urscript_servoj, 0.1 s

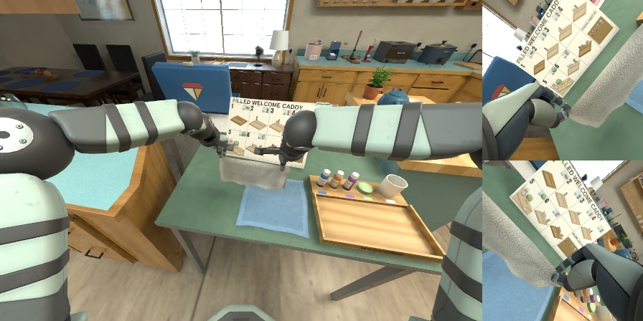R joints 145 18 50 106 63 -8 6, 527 -139 995, -1 -1 -100, 96 -27 -1, 0, tips 12 31 104, 14 45 104, 6 38 53, -8 36 47. L joints 134 15 51 88 44 -13 -29, 592 70 985, -1 1 -100, -96 28 2, 0, tips 6 -41 101, 16 -46 105, 5 -38 52, -9 -36 46. Torso joints 635. Base. Head 0 42. Camera 139 1 1374, 74 0 -67, 0 -100 0
servoj([2.5266, 0.3080, 0.8701, 1.8509, 1.0938, -0.1352, 0.1021]) # right
rq_move(255) # right
set_thumb([0.012, 0.031, 0.104]) # right
set_index([0.014, 0.045, 0.104]) # right
set_middle([0.006, 0.038, 0.053]) # right
set_ring([-0.008, 0.036, 0.047]) # right
servoj([2.3426, 0.2663, 0.8825, 1.5278, 0.7687, -0.2243, -0.5080]) # left
rq_move(255) # left
set_thumb([0.006, -0.041, 0.101]) # left
set_index([0.016, -0.046, 0.105]) # left
set_middle([0.005, -0.038, 0.052]) # left
set_ring([-0.009, -0.036, 0.046]) # left
set_torso([0.635])
set_base([0.000, 0.000, 0.0000])
set_head([-0.0002, 0.7336])

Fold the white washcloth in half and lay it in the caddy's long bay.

servoj([2.5277, 0.3102, 0.8704, 1.8535, 1.0943, -0.1345, 0.1025]) # right
set_thumb([0.015, 0.052, 0.095]) # right
set_index([0.018, 0.027, 0.095]) # right
set_middle([0.005, 0.037, 0.053]) # right
servoj([2.3439, 0.2667, 0.8826, 1.5294, 0.7695, -0.2235, -0.5077]) # left
set_thumb([0.015, -0.054, 0.095]) # left
set_index([0.017, -0.029, 0.096]) # left
set_middle([0.005, -0.037, 0.053]) # left
set_ring([-0.009, -0.036, 0.047]) # left
set_base([-0.008, -0.058, -0.0448])
set_head([0.0016, 0.7333])
